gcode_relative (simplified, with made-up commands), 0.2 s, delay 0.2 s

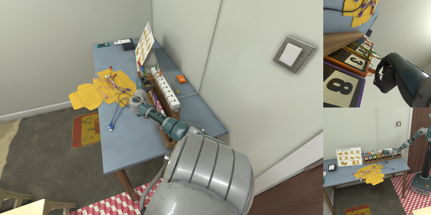R 441 -678 985, -30 -95 -9, 95 -31 7, 0, tips 15 38 107, 19 52 109, 6 44 67, -10 42 59, -22 40 54. Base. Head -64 47. Camera 86 -76 1514, 30 -61 -73, -90 -43 0

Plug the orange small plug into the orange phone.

G91 G1 X-0.6 Y1.6 Z-1.4 A1.1 B2.8 C0.0 S0.3
M100 (thumb) 0.0 1.0 -1.0
M100 (index) -0.2 -1.0 -1.0
M100 (middle) 0.0 0.0 -2.0
